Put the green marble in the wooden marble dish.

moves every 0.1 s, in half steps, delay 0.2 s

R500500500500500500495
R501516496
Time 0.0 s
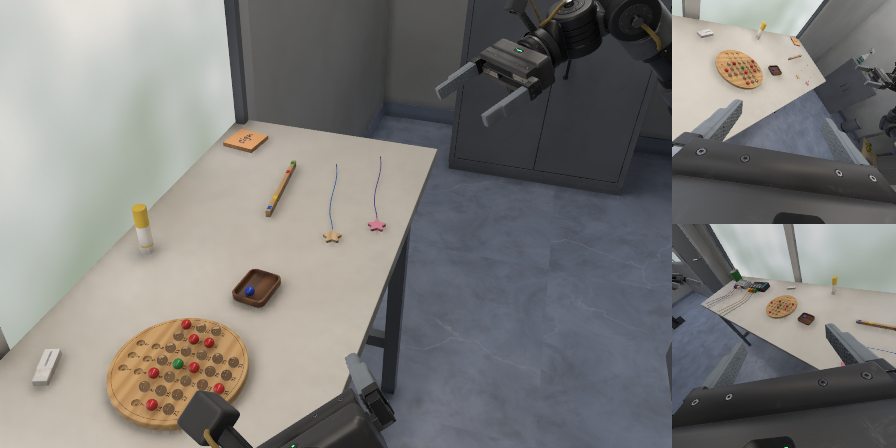C536 R547602470419541458457507590110e651611485 L492606337488545589584458533110e501606223

R503542492500502503486
R497572483499504507500
R489592474497504508492
R475600466499504507500
R459598459500504506491
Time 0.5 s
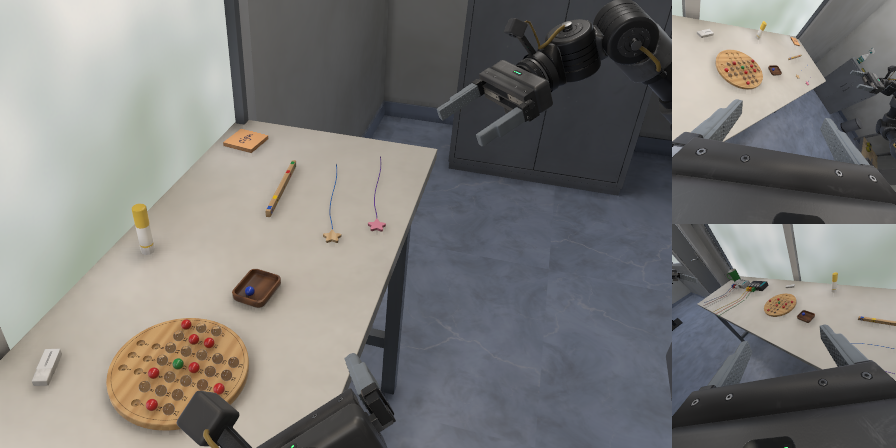C536 R546612468417539459458506591089e653618483 L492606337488545589585458533110e501606223

R444586451501504504500
R433574448500504503491
R423564447
R417554447501502501492
R414544447503502500500
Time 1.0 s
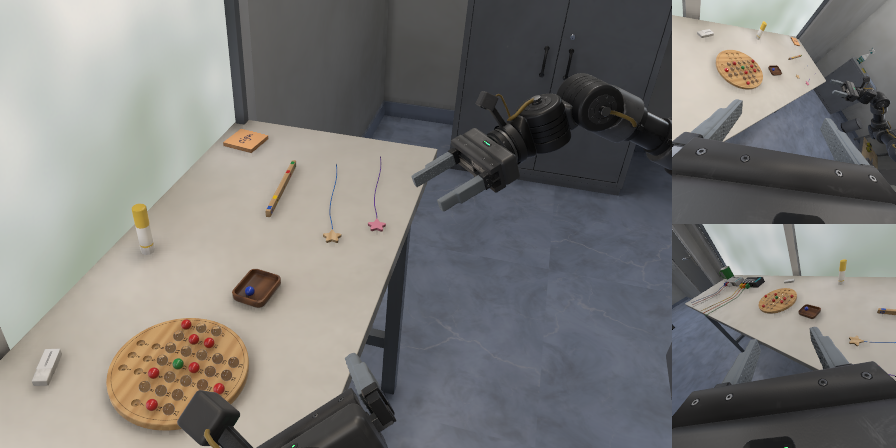C536 R533634456415535462461505592070e653629479 L492606337487545589584458533110e501606223

R413538448504502499500
R410532451503502497491
R407528448504500496500
R403524447504500493491
R399522445506498492500
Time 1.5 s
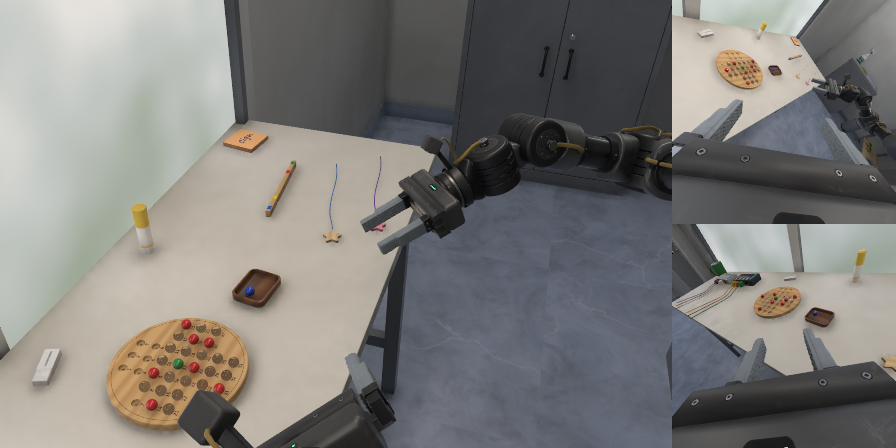C536 R511645443415537463462504592053e632634483 L492606337487545589585458533110e501606223

R397520444507498490492
R397518444509498489500
R399518445509498486491
R400518447509496486500
R399518448509496483496e368486442
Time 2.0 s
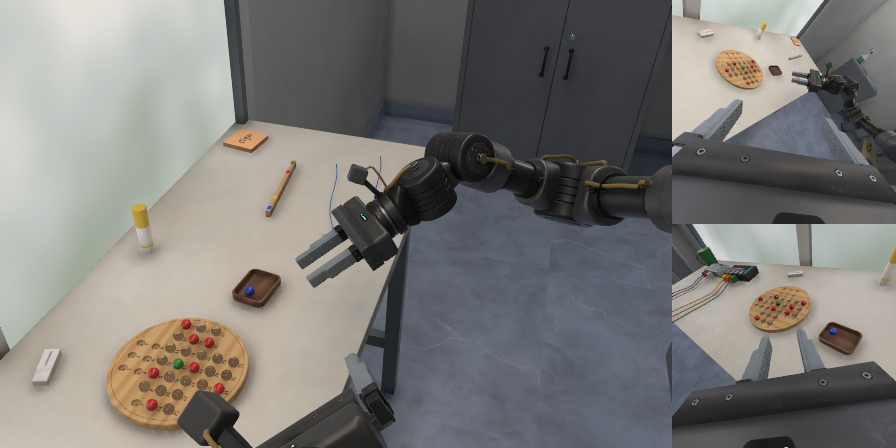C536 R486650429419545464460502592029e598644476 L492606337487545588584458533110e501606223

R397520447510496482500
R399522445512494480500
R400526447513494479500
R410526451513494479500
R420526455513494479500
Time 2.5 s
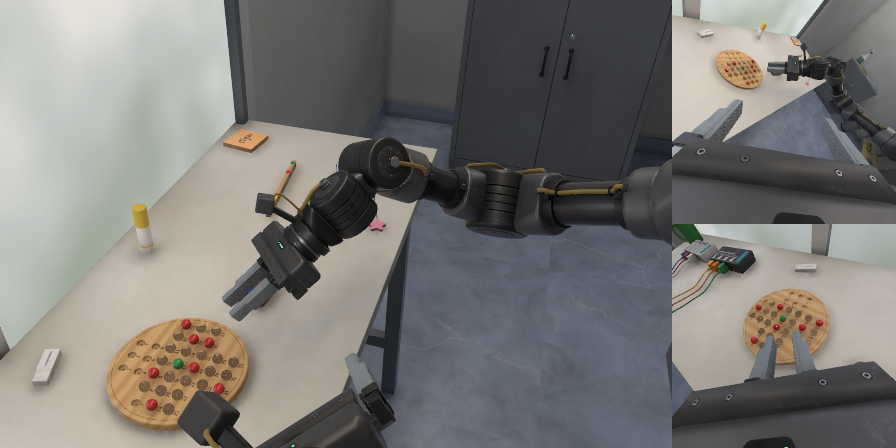C536 R460656415428560464456500590023e566640461 L492606337487545589584458533110e501606223

R435524465510494482500
R455520477507496487500
R475514488504500493500
R489506497
R497500500501500499500
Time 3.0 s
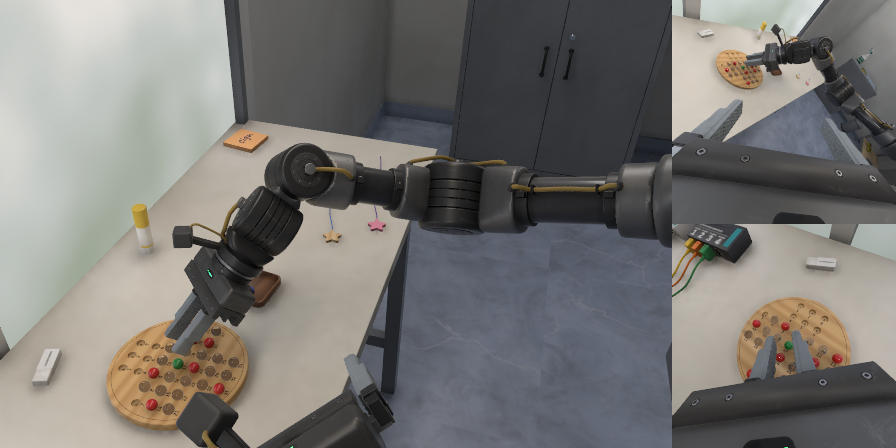C536 R443663405440573467451500587023e542626443 L492606337487545589584458533110e501606223

hold
hold
R500516500
R499532501
R499538501
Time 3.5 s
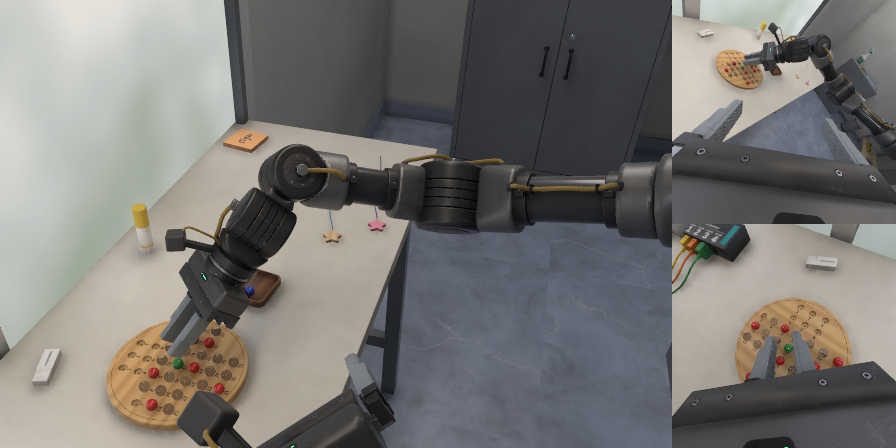C536 R443663405441574467451500587023e542625443 L492606337488545589584458533110e501606223

R500534500
R503524500
R501516501
hold
R500504500
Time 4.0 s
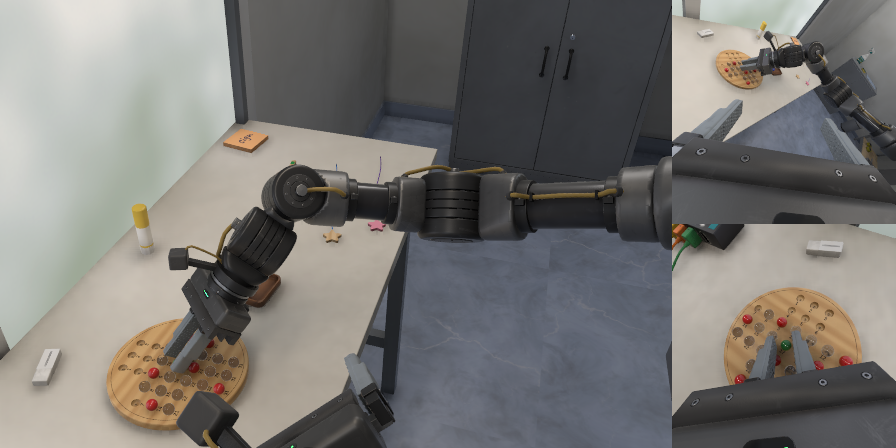C536 R443671405441574467451500587023e543629442 L492606337487545589584458533110e501606223

hold
R500500500500500500497
R500500500
R500500500500500500497
hold
R500500500500500500497
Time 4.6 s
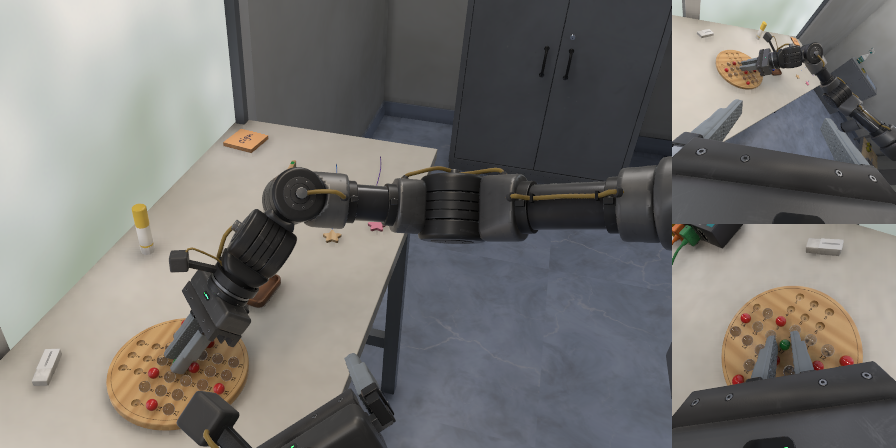C536 R443672405441574467451500587020e543629442 L492606337488545589585458533110e501606223

hold
R500500500500500500497
hold
R500500500500500500497
R500500500500500500497
R500500500500500500497
hold
R500500500500500500497
R500498500
R500486500
R503472503
R511456517501502499500
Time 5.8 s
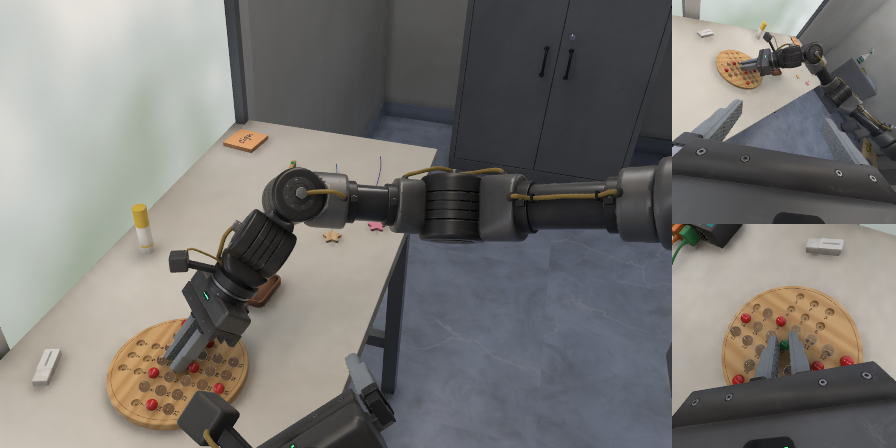C536 R443672405441574467451500587015e543629442 L492606337487545589584458533110e501606223

R519446537501502496500
R535450564501504496500
R549462590503504494500e532486556
R557476604503504494500e543484567
R558488608503504492500e550468574
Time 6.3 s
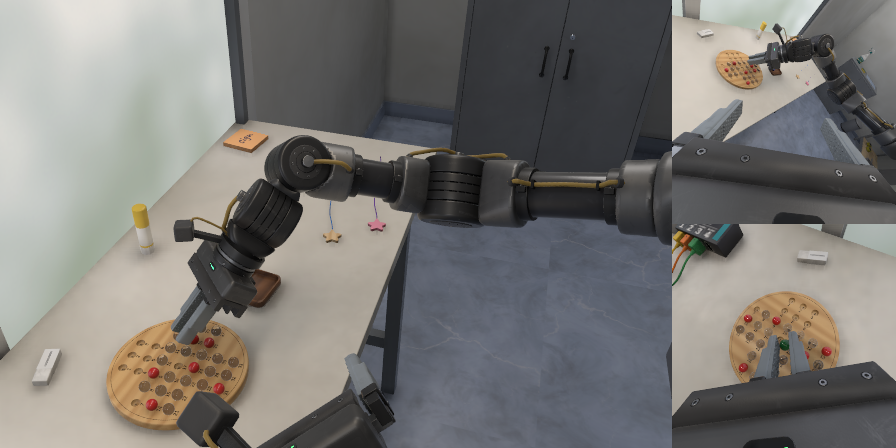C536 R446661412442575469453500588015e544624447 L492606337488545589584458533110e501606223

R558500608503506492500e557466576
R558512602503506492500e557474567
R553522591503504494500e555484556
R543528578503502494500
R530532557501502496500
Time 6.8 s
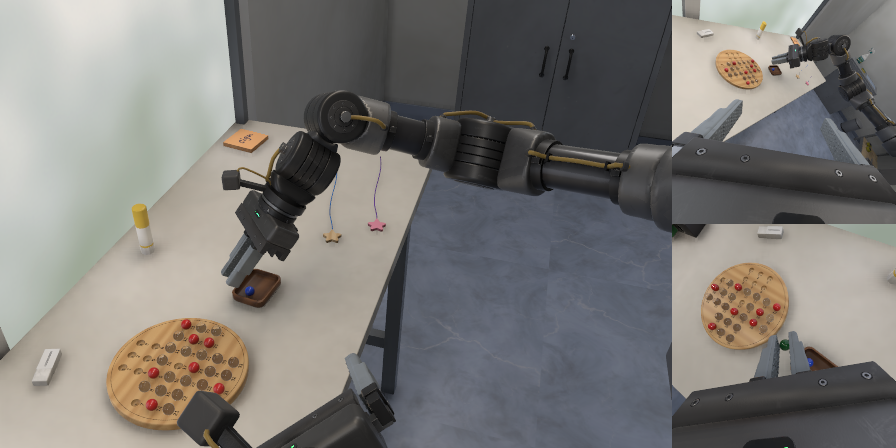C536 R462660441445579474457500590015e560617468 L492606337488545589585458533110e501607223

R521530536501502496500
R510520518
hold
R500500500
hold
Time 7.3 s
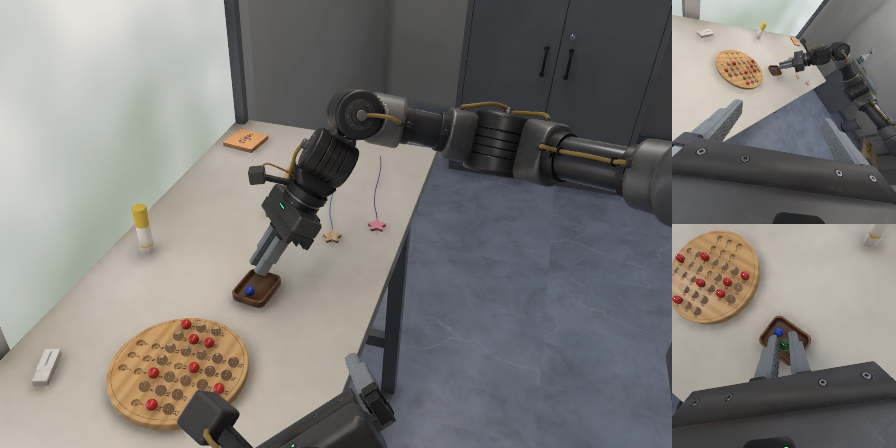C536 R468666452447581476458500591015e565618471 L492606337488545589584458533110e501606223

hold
R499510499
R497520500
R497528500
R500528500
R501524499
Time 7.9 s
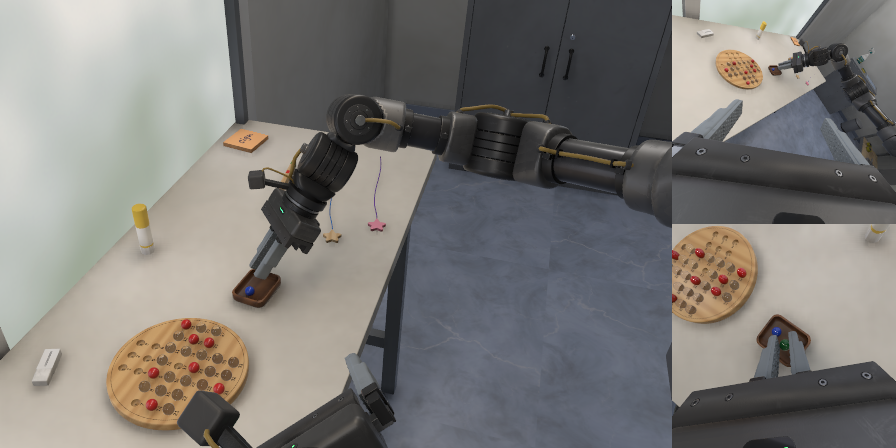C536 R468668452447581476459500591015e564619471 L492606337488545589585458533110e501606223

R500518500
R500510500
hold
hold
hold
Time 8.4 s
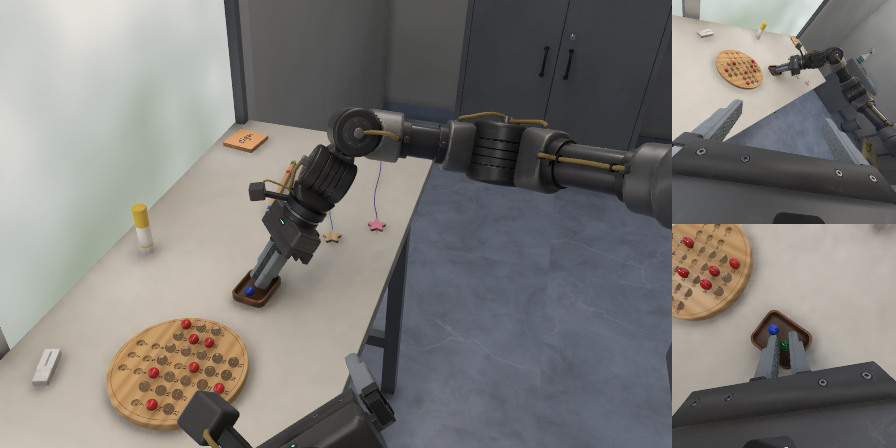C536 R468673452447581476459500591015e565622470 L492606337487545589585458533110e501606223

R500500500500500500506
hold
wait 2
R500490500
R500476500
R504456499499500501520
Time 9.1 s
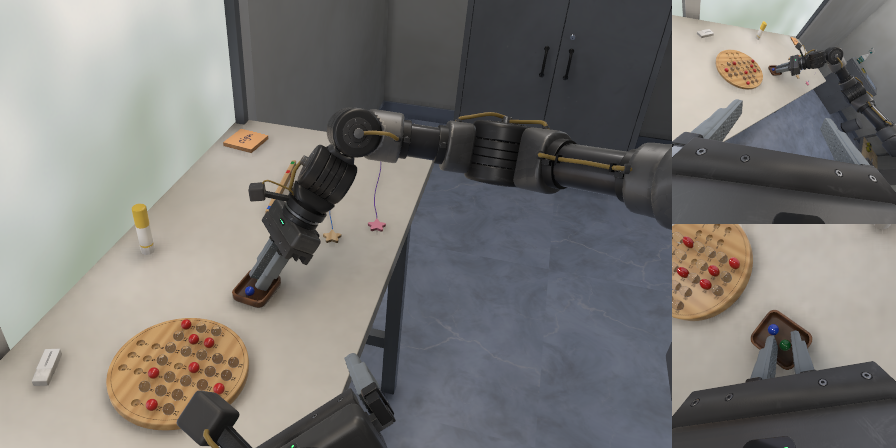C536 R468673452447581476459500591021e565621470 L492606337487545589584458533110e501606223

R510436496
R523418492500500500533
R540410486e525444531
R557412478500500500540e543428544
R570420474e553426546
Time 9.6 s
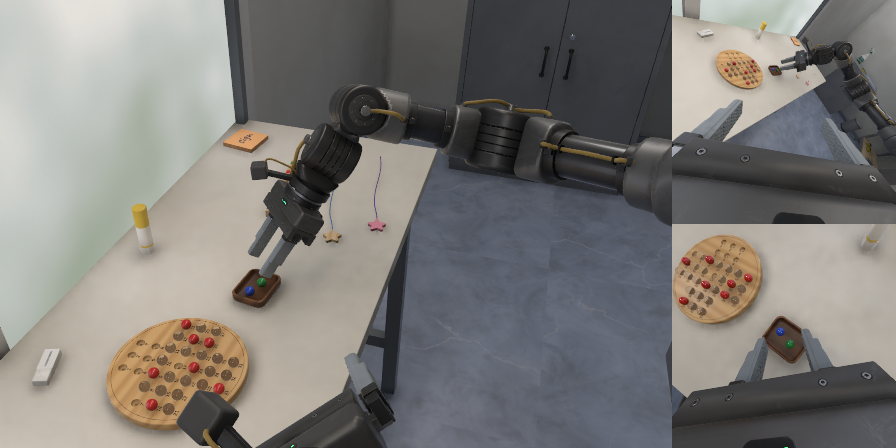C536 R470661451447581476459500591055e566616472 L492606337488545589584458533110e501606223

R572434474499500499528e552432539
R562448478e545444529
R543468484e528462517
R518486490
hold
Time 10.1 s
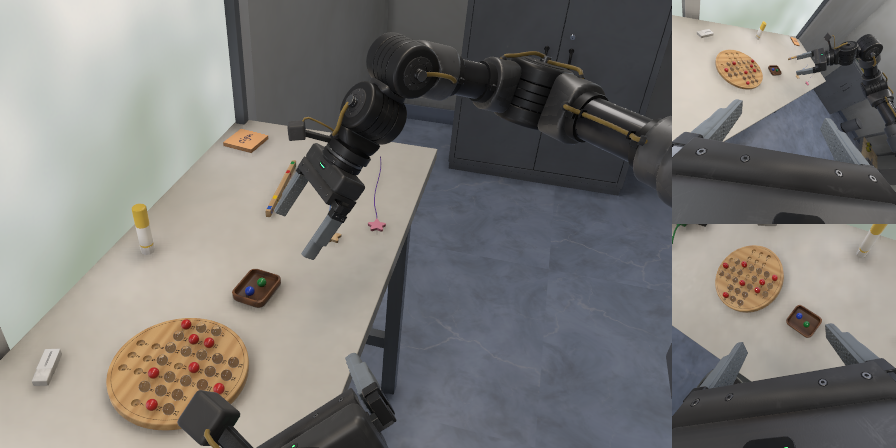C536 R485643445446581476459500591110e577600482 L492606337488545589585458533110e501606223

hold
hold
hold
hold
hold
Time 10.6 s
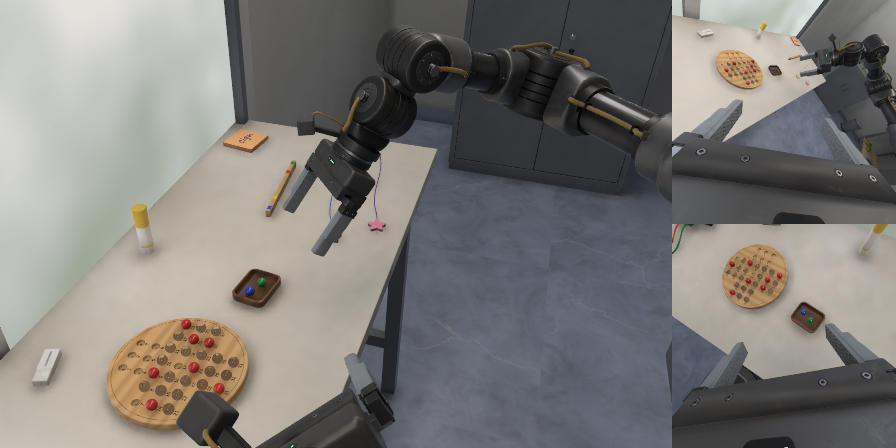C536 R487641444447581476459500591110e579598483 L492606337488545589584458533110e501606223

hold
hold
hold
hold
hold
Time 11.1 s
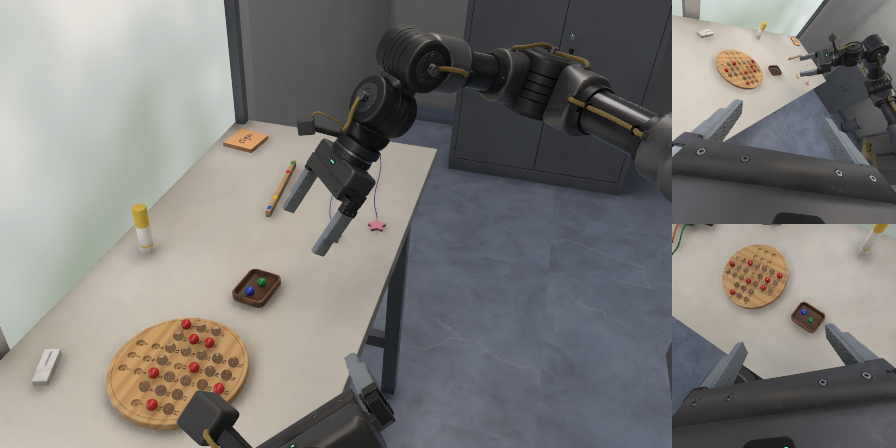C536 R488641444447581476459500591110e579598483 L492606337488545589585458533110e501606223

hold
hold
hold
hold
hold
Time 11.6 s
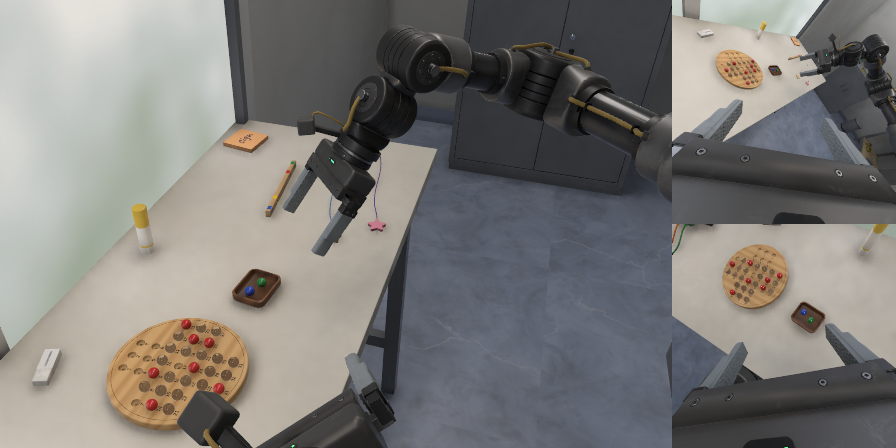C536 R488641444447581476459500591110e579598483 L492606337487545589585458533110e501606223

done
